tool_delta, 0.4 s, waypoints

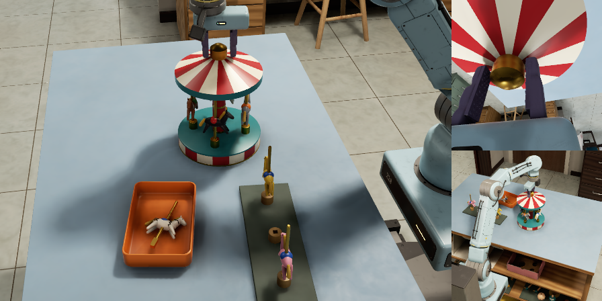R -34 576 1042, 0 100 0, -100 0 -5, 42. Camera 1622, 0 62 78, 100 0 0

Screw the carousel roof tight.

R515492500500500395500
